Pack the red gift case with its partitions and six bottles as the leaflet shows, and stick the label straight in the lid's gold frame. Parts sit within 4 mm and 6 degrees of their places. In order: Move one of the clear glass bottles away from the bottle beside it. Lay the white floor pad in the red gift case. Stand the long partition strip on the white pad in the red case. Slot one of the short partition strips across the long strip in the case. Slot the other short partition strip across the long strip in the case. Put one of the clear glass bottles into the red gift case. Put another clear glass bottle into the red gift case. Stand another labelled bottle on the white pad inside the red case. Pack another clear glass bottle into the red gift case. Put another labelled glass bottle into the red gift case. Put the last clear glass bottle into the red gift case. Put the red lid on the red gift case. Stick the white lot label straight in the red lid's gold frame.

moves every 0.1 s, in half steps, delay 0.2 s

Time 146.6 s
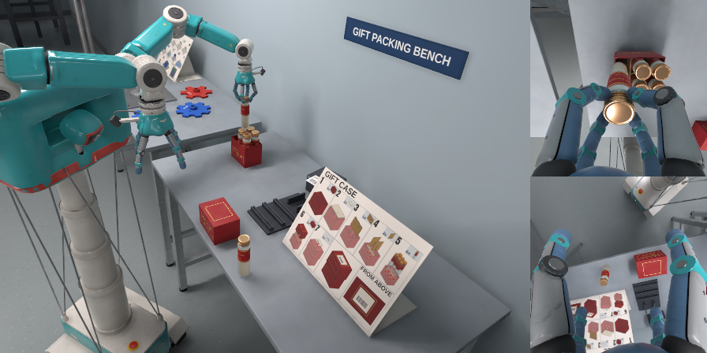C534 R437626454500600500550500587126t500427623i572500623m500572623r428500623e371564425 L485664638500600501597500475029t500522623i521500623m500479623r479500623e415585642

hold
L501500497i484501493m501517492r516501493
L503506495498500501500
L503508495
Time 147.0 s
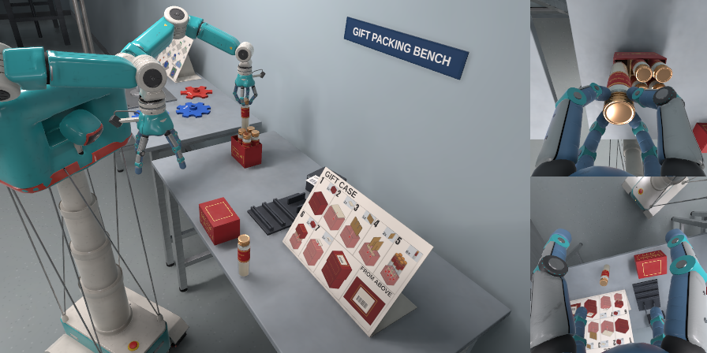C534 R437626454501600500550500587126t500427623i572500623m500572623r428500623e371564425 L485666638500600501597500475029t500522623i521500623m500479623r479500623e416586642

L503508495
L503506495501500502500
L503506495i484501493m501517492r516501493
L501508497i484501493m501517492r516501493
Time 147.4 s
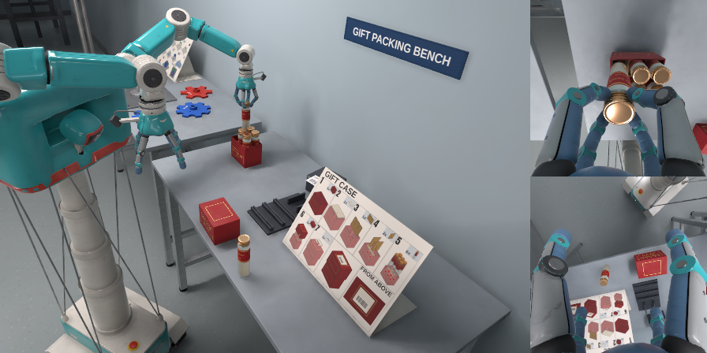C534 R437626454500600500550500587126t500427623i572500623m500572623r428500623e371564425 L486668637500600500597500475029t500522623i521500623m500479623r479500623e418587642

L500510500i484501493m501517492r515501493
L499506503i484501493m501517492r515501493
L499502504i484501493m501517492r516501493
L499502504i484501493m501517492r516501493
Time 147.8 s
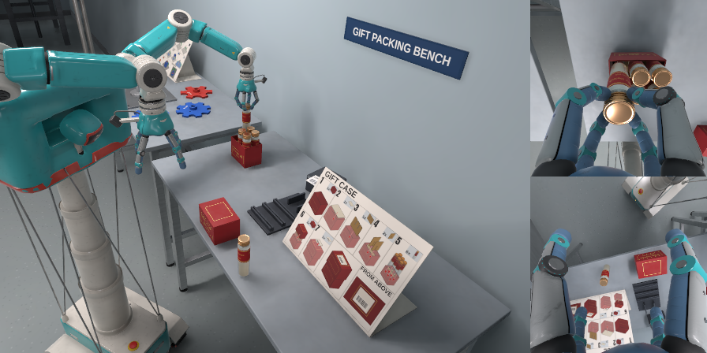C534 R437626454500600500550500587126t500427623i572500623m500572623r428500623e371564425 L486671636499600500597501475029t500522623i521500623m500479623r479500623e419589642

L499506503i484501493m501517492r515501493
L497508499i484501493m501517492r515501493
L497508499i484501493m501517492r515501493
Li484501493m501517492r515501493
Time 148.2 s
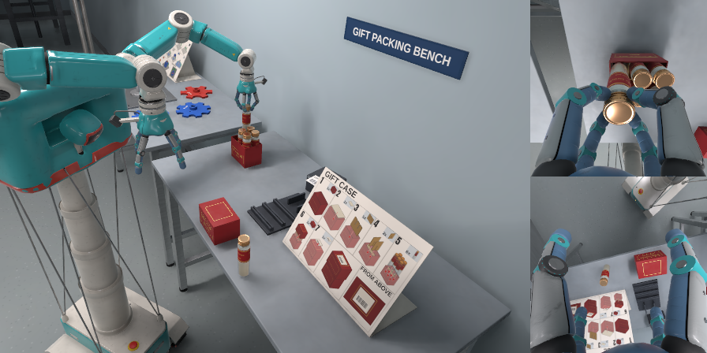C534 R437626454500600500550500587126t500427623i572500623m500572623r428500623e371564425 L486673637499600500597501475029t500522623i521500623m500479623r479500623e420590641

L498498501i484501493m501517492r515501493
Li484501493m501517492r515501493
Li484501493m501517492r515501493
L498500501i484501493m501517492r515501493
L498518501i484502493m501517492r515502493
L497540499i484502493m501517492r515502493
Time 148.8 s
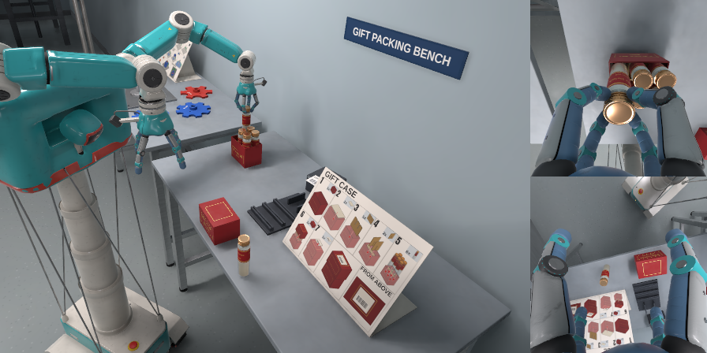C534 R437626454500600500550500587126t500427623i572500623m500572623r428500623e371564425 L486674636499600500597501475029t500522623i521500623m500479623r479500623e420590641

L497556499i484502493m501517492r515502493
L498564501i484502493m501517492r515502493
L498554501i484502493m501517492r515502493
L498540501i484502493m501516492r515502493
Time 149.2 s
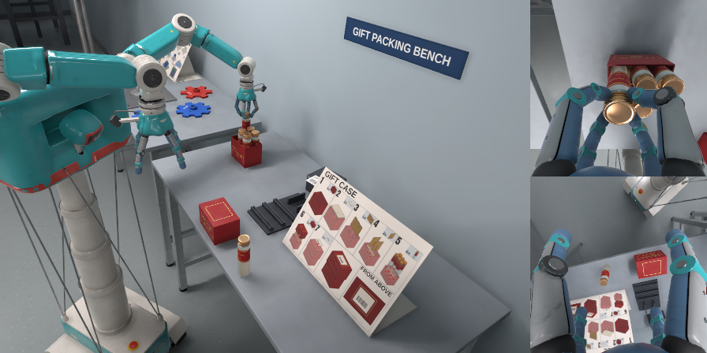C534 R437626454500600500550500587126t500427623i572500623m500572623r428500623e371564425 L486684636499600500597501475029t500522623i521500623m500479623r479500623e424595641

L498526501i484502493m501516492r515502493
L498518501i484502493m501516492r515502493
L498510501i484502493m501516493r515502494
Li484502493m501516493r515502494
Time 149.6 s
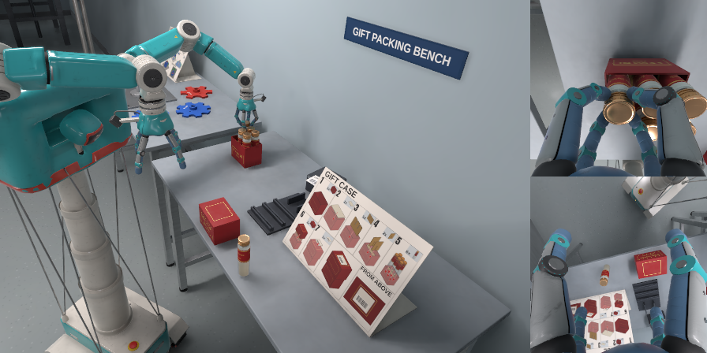C534 R437626454500600500550500587126t500427623i572500623m500572623r428500623e371564425 L486693636499600500597501475029t500522623i521500623m500480623r479500623e426599640

Li484502493m501516493r515502493
Li484502493m501516492r516502493
Lt500491496i488501495m501513494r512501495
Lt500497499i496500499m500504499r504500499
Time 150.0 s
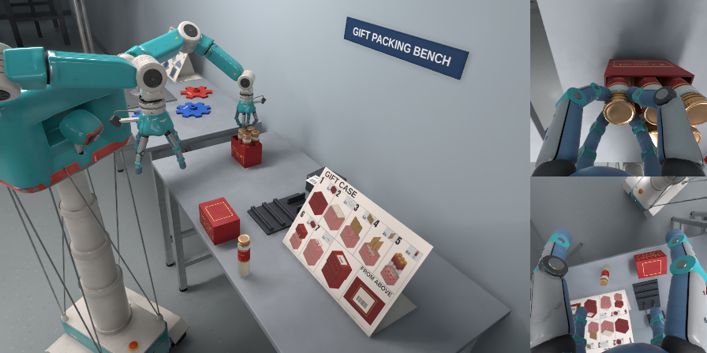C534 R437626454500600500550500587126t500427623i572500623m500572623r428500623e371564425 L486694636499600500597501475031t500523623i522500623m500479623r478500623e426599640

Lt500501500i501500500m500499500r499500500
Lt500502500i502500500m500498500r498500500
Lt500503500i503500500m500497500r497500500
Lt500504500i504500500m500496500r496500500
Li504500500m500495500r494500500
Lr496500500
Lt500501500i502500500m500497500r496500500
Lt500501500
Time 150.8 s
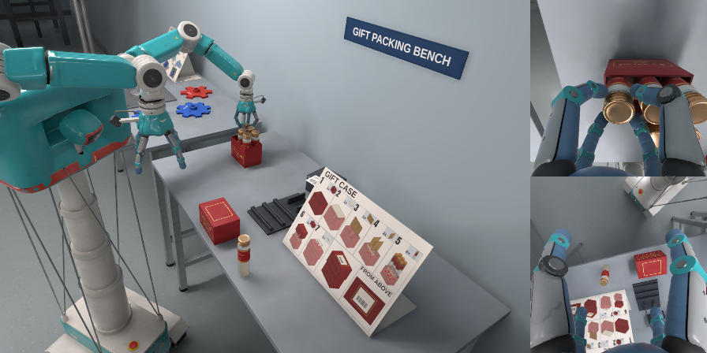C534 R437626454500600500550500587126t500427623i572500623m500572623r428500623e371564425 L486694636499600500597501475039t500527623i526500623m500474623r474500623e426599640

Lr497500500
Lr497500500
hold
Lr497500501
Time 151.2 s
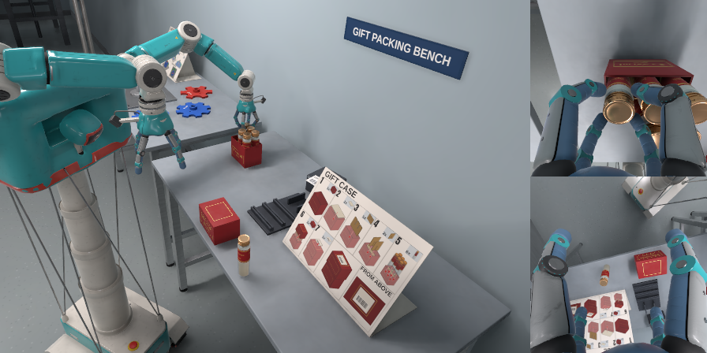C534 R437626454500600500550500587126t500427623i572500623m500572623r428500623e371564425 L486694636499600500597501475043t500528623i528500623m500472623r472500623e426599640

hold
hold
L497480499
L497460499
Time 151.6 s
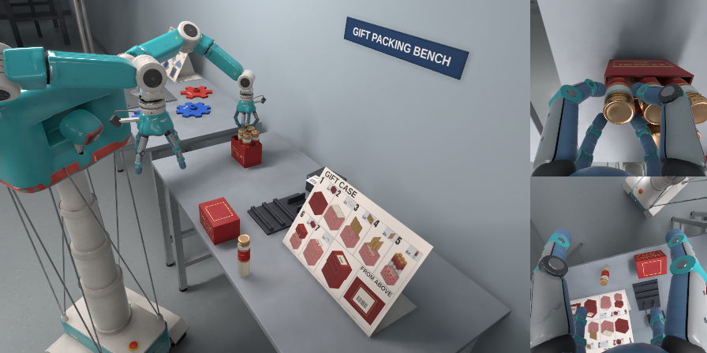C534 R437626454500600500550500587126t500427623i572500623m500572623r428500623e371564425 L486694636499600500597501475044t500529623i528500623m500471623r471500623e426599640

L498444501r499500500
L498438501r501500500
L498444501
L498458501
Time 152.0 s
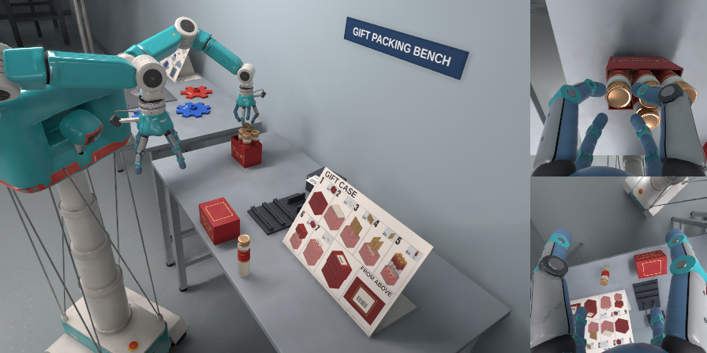C534 R437626454500600500550500587126t500427623i572500623m500572623r428500623e371564425 L486684636499600500597501475044t500529623i528500623m500471623r470500623e423594641

L500476500498500501500r501500500
L500490500
hold
hold
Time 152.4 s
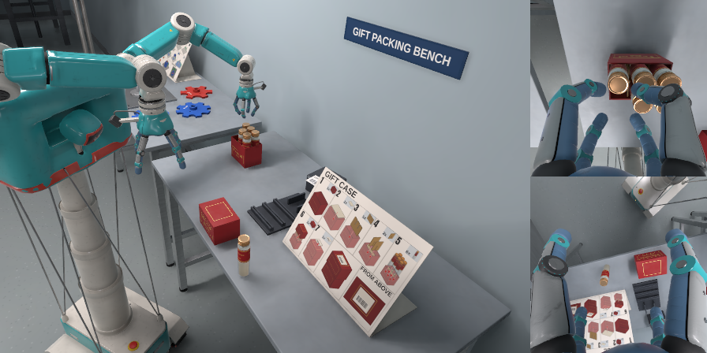C534 R437626454501600500550500587126t500427623i572500623m500572623r428500623e371564425 L486678636499600499597501475044t500529623i528500623m500471623r471500623e421592641

hold
hold
L499500503
hold
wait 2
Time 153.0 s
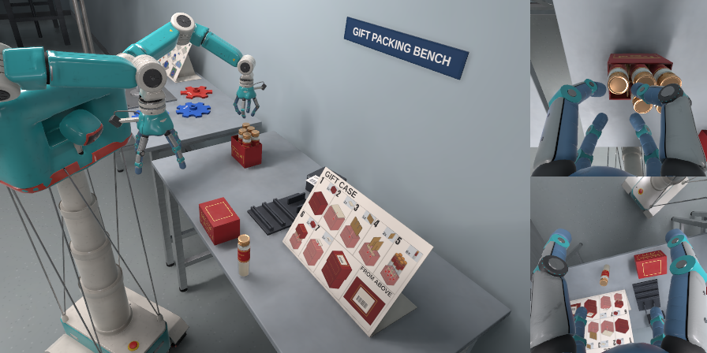C534 R437626454500600500550500587126t500427623i572500623m500572623r428500623e371564425 L486678636499600499597501475044t500529623i528500623m500471623r471500623e421592641

B503500500
B513500500
B527500500
B539500500
B549500500
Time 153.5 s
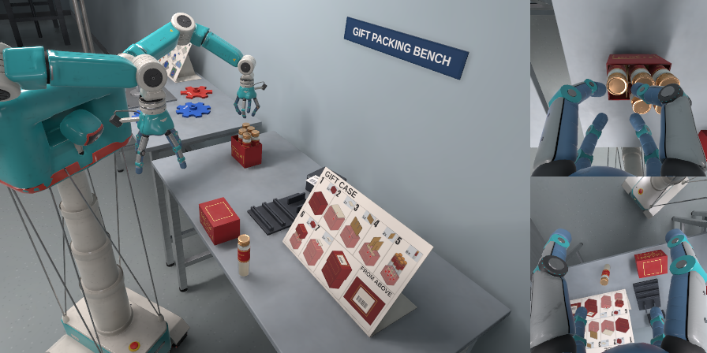C534 R438625454501600500550500587126t500427623i572500623m500572623r428500623e373564424 L487678636499600499597501475044t500529623i528500623m500471623r471500623e424592640

B556500500
B559500500
B557500500
B554500499
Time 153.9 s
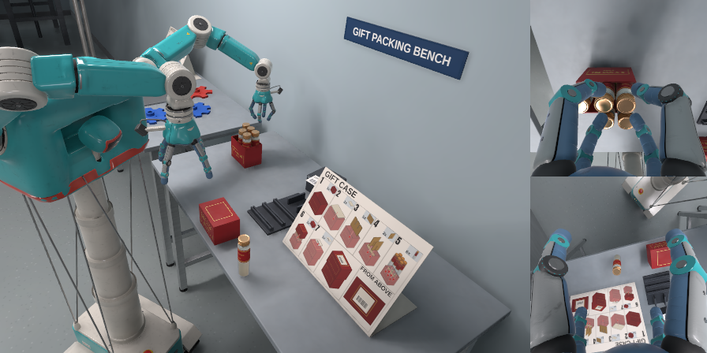C534 R457626443501600500550500587126t500427623i572500623m500572623r428500623e391564414 L506678625499600499597501475044t500529623i528500623m500471623r471500623e442592630

B545500499
B533500499
B519500500
hold
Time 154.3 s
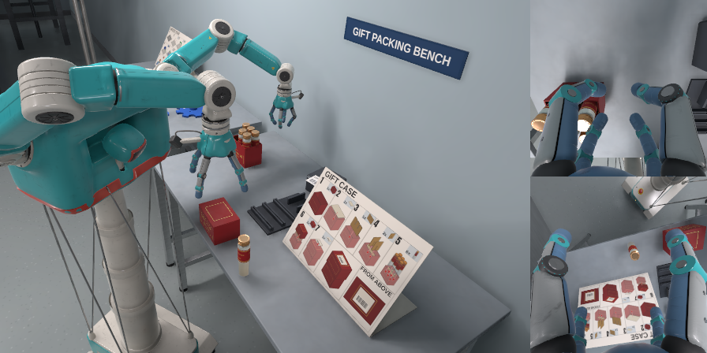C534 R479627430500600500550500586126t500427623i572500623m500572623r428500623e413564401 L528679612498600500597502475044t500529623i528500623m500471623r471500623e464592617

hold
hold
hold
R487500485 L498498480t500503500i504500500m500497500r497500500
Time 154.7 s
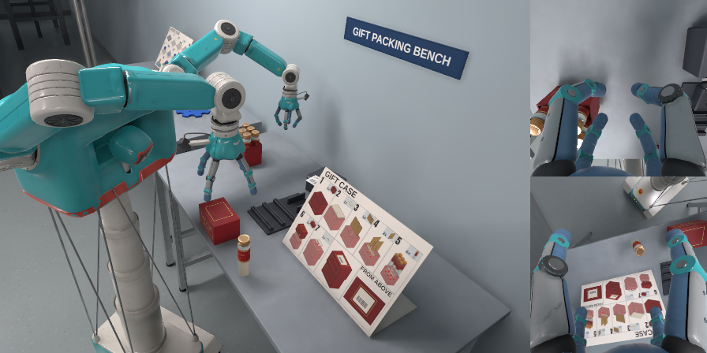C534 R481626430501600500550500586126t500427623i572500623m500572623r428500623e415564400 L530678611499600499597501475044t500529623i528500623m500471623r471500623e466592616

R463500470 L487496460500498500500t500504500m500496500r496500500
R438500453 L479492435i504500500
R425504438 L476492415500498500500
R418506428 L476494401500498500500
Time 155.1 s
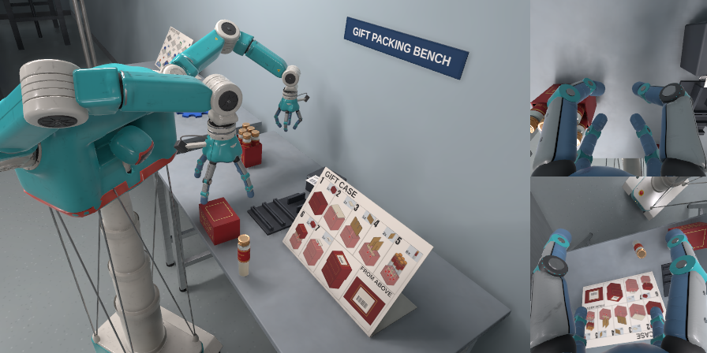C534 R478626426500600500550500586126t500427623i572500623m500572623r428500623e412563396 L529679607498600499597501475048t500531623i531500623m500469623r469500623e465591616

R414508423 L476496394500496500500
R411508422 L473496391
R410506424501500502500 L470494390500496500500
R410506424 L473494391
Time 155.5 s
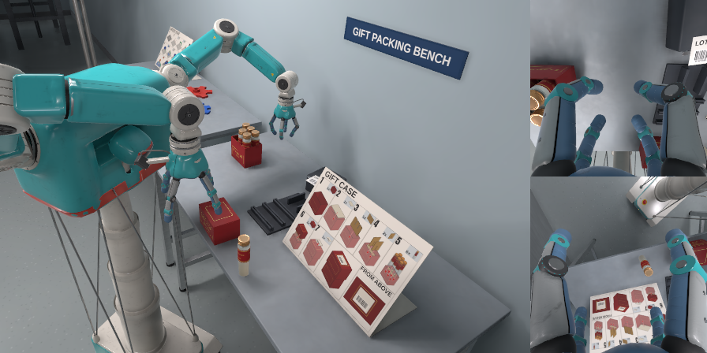C534 R460628411501600500550500586126t500427623i572500623m500572623r428500623e395560382 L524678586499600500597501477051t500532623i533500623m500468623r467500623e466591616

R409508422 L473494391498496501500
R412506424 L473494391
R412506424 L473494391500496500500
R413506425e397530475 L473494393e555534457
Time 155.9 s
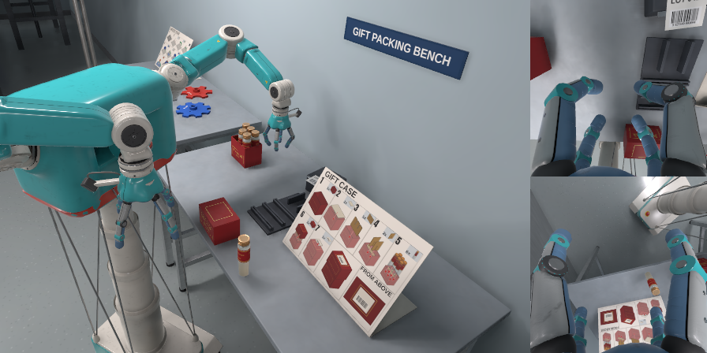C534 R438631392501600500550500586126t500427623i572500623m500572623r428500623e367564367 L517677559499600500598501480052t500532623i533500623m500467623r467500623e475598611

R413508425e397534481 L473496391500496500500
R420506429 L473494391
R429506437 L473494391498496501500
R445504455 L473496391
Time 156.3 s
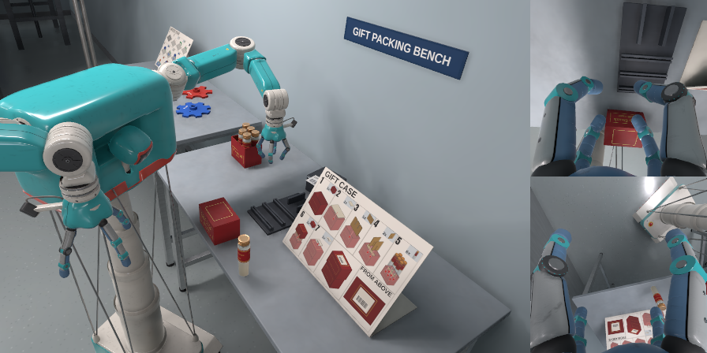C534 R418632376500600500550500586126t500427623i572500623m500572623r428500623e345572363 L510676535499600500598501482052t500532623i533500623m500467623r467500623e487606600

R465502469500500500500 L475496392500496500500
R482500485 L475494392
L473494393500498500500
L473494393500496500500
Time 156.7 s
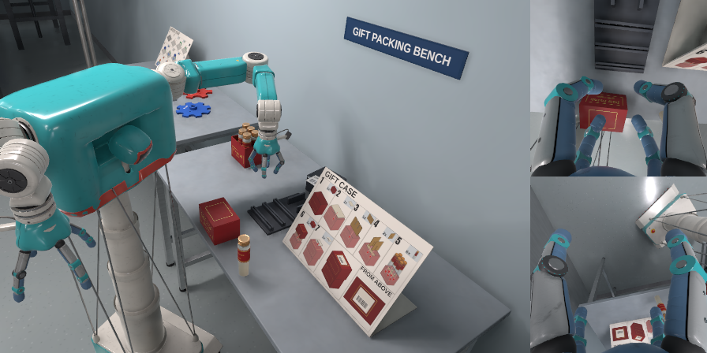C534 R408634367500600500550500586126t500427623i572500623m500572623r428500623e335578363 L504675511499600500599501485052t500532623i533500623m500467623r467500623e499614581

L473494391
L473494393497498499500e516508396
L473494393497496499500
L473494391500496500500
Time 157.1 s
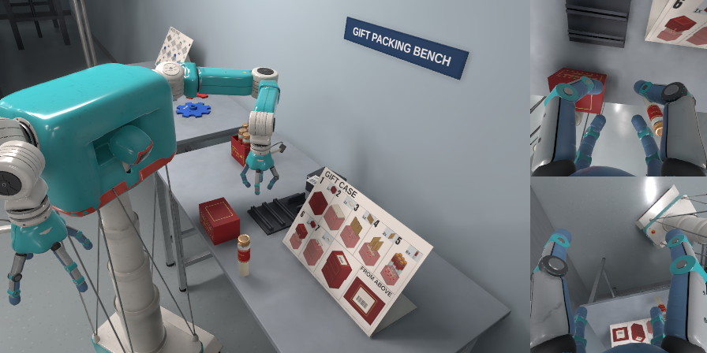C534 R408634367500600500550500586126t500427623i572500623m500572623r428500623e335578363 L499674490499600501599501487052t500532623i533500623m500467623r467500623e503618563

L474496395
L477504404500498500500
L480516418497496499500
L484532444
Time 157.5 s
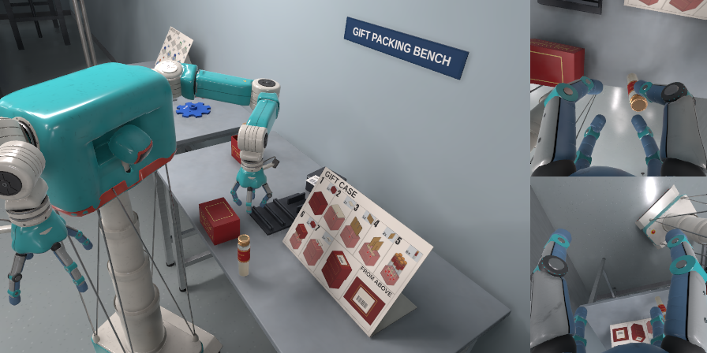C534 R408634367500600500550500586126t500427623i572500623m500572623r428500623e335577363 L492674464499600501599501489052t500532623i533500623m500467623r467500623e502619534

L489542466
L494542483
L498534494500500500500
L498518501
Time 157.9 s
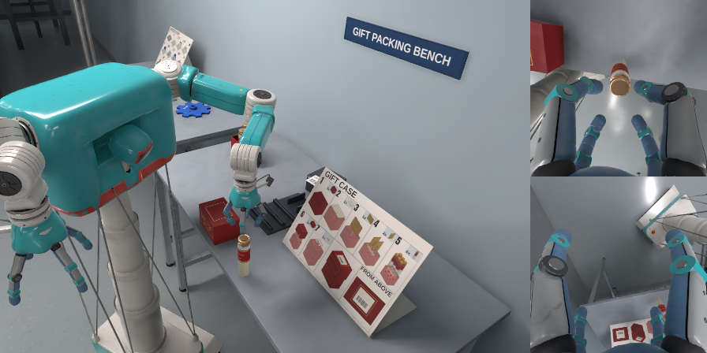C534 R408634367500600500550500586126t500427623i572500623m500572623r428500623e335577363 L489682453500600500600500490052t500532623i533500623m500467623r467500623e499624525

hold
hold
hold
hold
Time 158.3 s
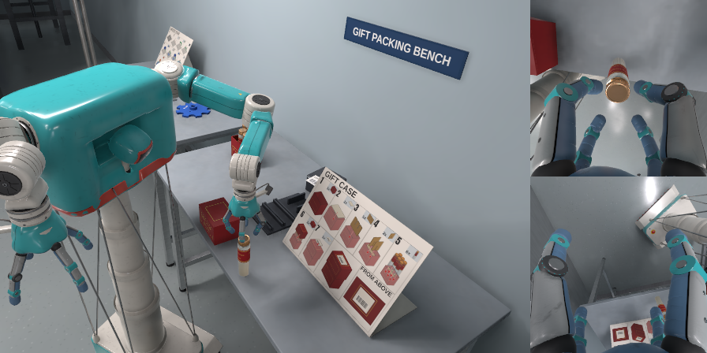C534 R408634367500600500550500586126t500427623i572500623m500572623r428500623e335577363 L489686453500600500600500490052t500532623i533500623m500467623r467500623e498625525

L500496500
R498494501 L502496499
hold
hold
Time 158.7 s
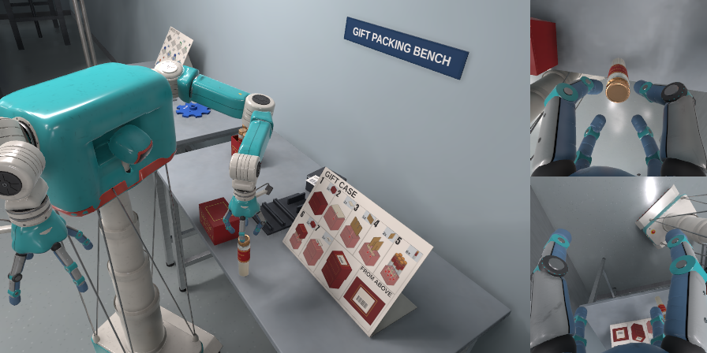C534 R408634367500600500550500586126t500427623i572500623m500572623r428500623e335577363 L490685452500600500600500490052t500532623i533500623m500467623r467500623e498625525

hold
L497514503
L496530508500498500500
L498536507
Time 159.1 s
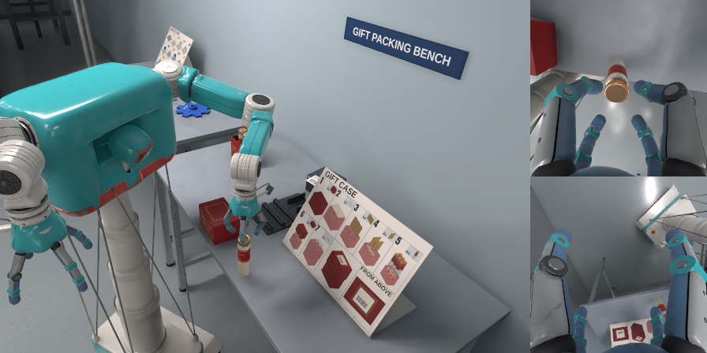C534 R408633367500600500550500586126t500427623i572500623m500572623r428500623e335577363 L490685452500600500600500490052t500532623i533500623m500467623r467500623e498625525

L499532503
L498518501
hold
hold
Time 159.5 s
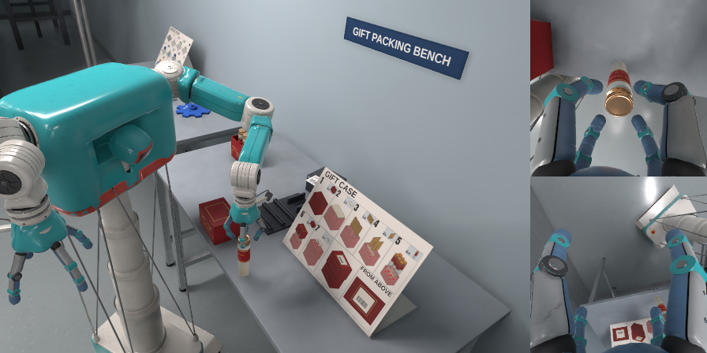C534 R408633367500600500550500586126t500427623i572500623m500572623r428500623e335577363 L490693453500600500600500491052t500532623i533500623m500467623r467500623e498629525

Lt500496500i496500500m500505500r505500500
Lt500495500i495500500m500506500r506500500
Lt500495500i495500500r506500500
Lt500495500i495500500m500506500r506500500
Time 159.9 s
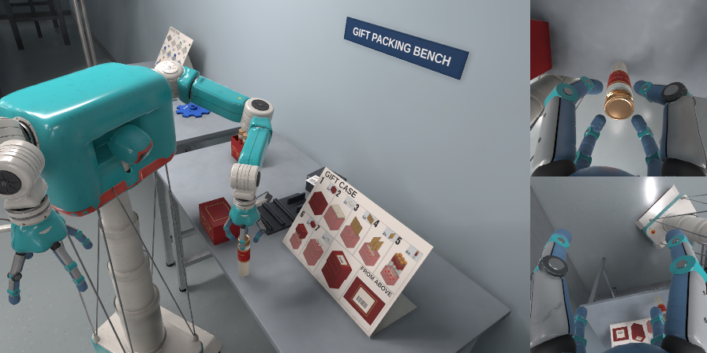C534 R408633367500600500550500586126t500427623i572500623m500572623r428500623e335577363 L489693453500600500600500491050t500532623i532500623m500468623r468500623e497630525

Lt500495500i495500500m500506500r506500500
Lt500495500i495500500m500506500r506500500
Lt500495500i495500500m500506500r506500500
Lt500495500i495500500m500501500r501500500
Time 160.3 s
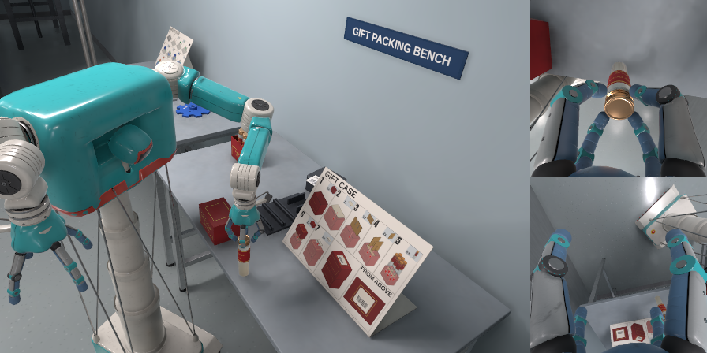C534 R408633367500600500550500586126t500427623i572500623m500572623r428500623e335577363 L489693453500600500600500491034t500524623i525500623m500476624r476500624e497630525

Lt500501500i495500500r501500499
Lt500497498i496500498m500507497r507500497
Lt500493497i491500496m500514495r514500495
Lt500490496i489500495m500515494r516500494
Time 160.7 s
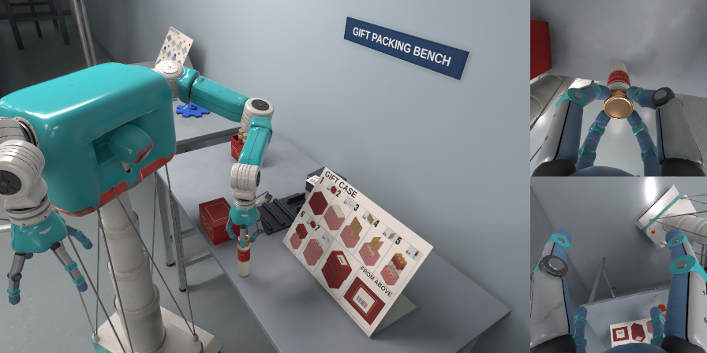C534 R408633367500600500550500586126t500427623i572500623m500572623r428500623e335577363 L489693453500600500600500491032t500523624i522500624m500477624r477500624e497629525

Li488500495r514500494
hold
hold
L498480501
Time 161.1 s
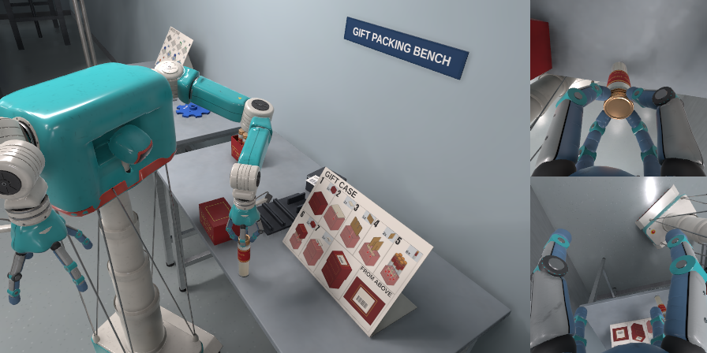C534 R408633367500600500550500586126t500427623i572500623m500572623r428500623e335577363 L489693453500600500600500491029t500521623i522500623m500479623r479500623e497630525

L498458501
L500436500
L500418500
L498398501t500490496i487500494m500515494r515500494
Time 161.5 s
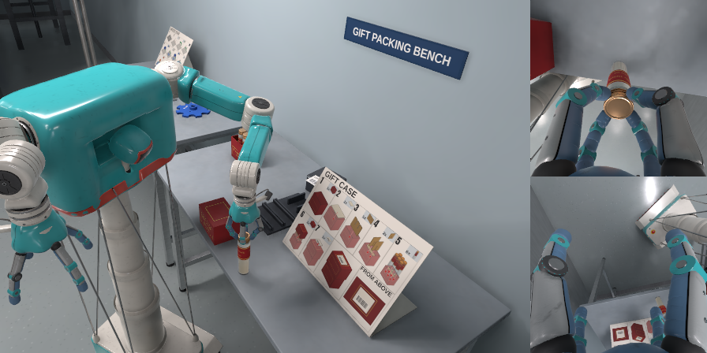C534 R408633367500600500550500586126t500427623i572500623m500572623r428500623e335577363 L489688453500600500600500491029t500521623i522500623m500479623r479500623e498626526

L498384501t500489495i485500493m500517492r517500492
L498388501t500488494i483500492m500518491r518500491
L498402501t500488495
L498424501r518500492
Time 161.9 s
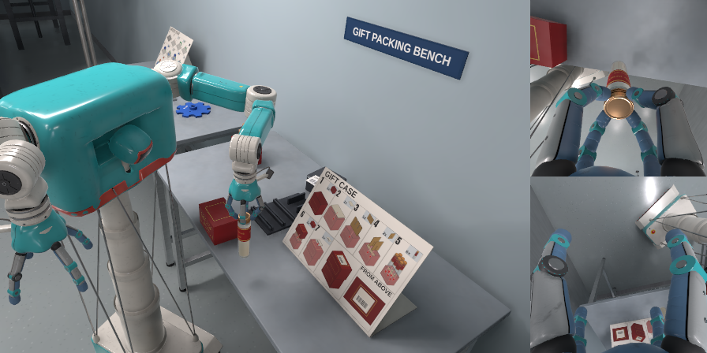C534 R408633367500600500550500586126t500427623i572500623m500572623r428500623e335577363 L490666453500600500600500491029t500521623i521500623m500479623r479500623e500614525

L498450501
L498472501
hold
hold
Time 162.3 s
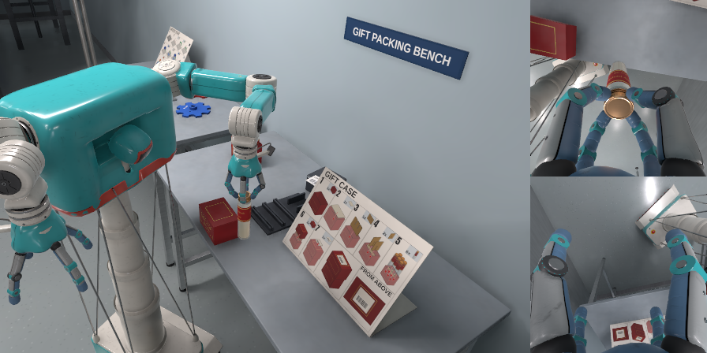C534 R408633367500600500550500586126t500427623i572500623m500572623r428500623e335577363 L489653453500600500600500491029t500521623i521500623m500479623r479500623e500608525

hold
hold
hold
L496498501
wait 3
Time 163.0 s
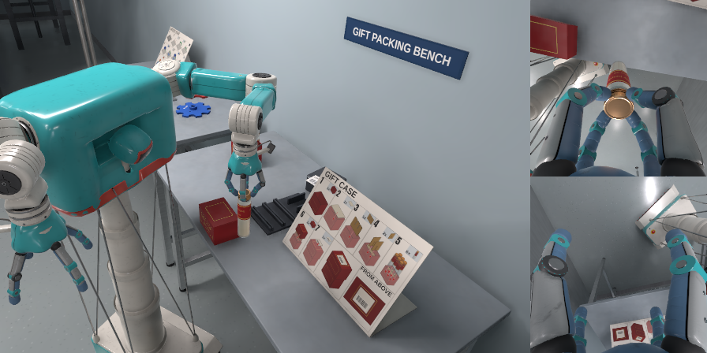C534 R408633367500600500550500586126t500427623i572500623m500572623r428500623e335577363 L489652453500600500600500491029t500521623i521500623m500479623r479500623e500607525

B500500504
B498500516
B496500534
R497496503 L497496505 B494501550
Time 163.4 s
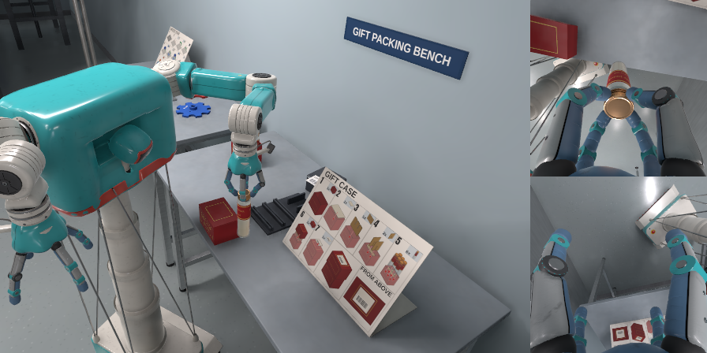C534 R410634367500600500549500587126t500427623i572500623m500572623r428500623e337577362 L490652454500600500600500493029t500521623i521500623m500479623r479500623e499607527

R499496504500498500500 L500496506 B492502559
R503498501 B491504564
Lm499518492 B492505565
B493507560
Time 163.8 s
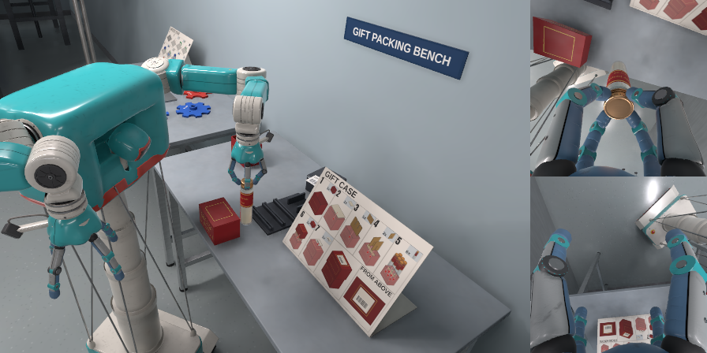C534 R425633373500600500535500594126t500427623i572500623m500572623r428500623e355577356 L491652472500600500600500508029t500521623i521500623m500479623r479500623e490607544

B494509548
B496511533
hold
R497498499 L499496498
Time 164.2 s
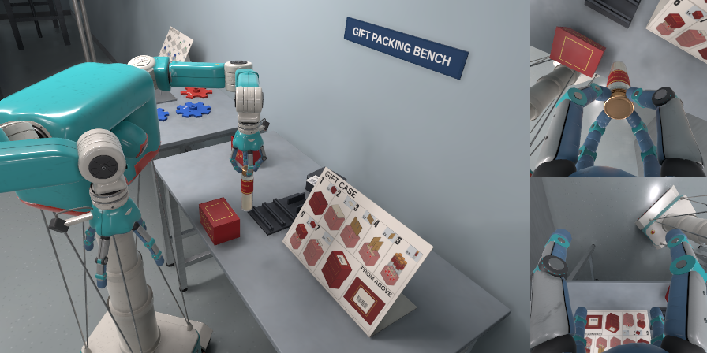C534 R437633378500600500523500597126t500427623i572500623m500572623r428500623e367577354 L491652484500600500598500520029t500521623i521500623m500479623r479500623e482607555

R495498497500502500500 L497496497
hold
R494496502
hold
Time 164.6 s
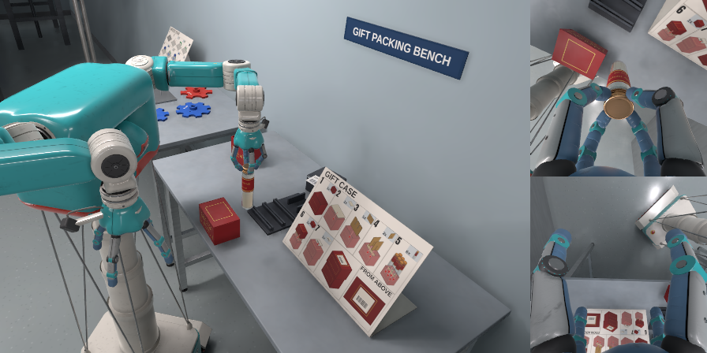C534 R439634379500600500522500598126t500427623i572500623m500572623r428500623e371577353 L491652486500600500598500522029t500521623i521500623m500479623r479500623e479607558

Lm499518492
Lm499518492
Lm499518492
Lm499518492
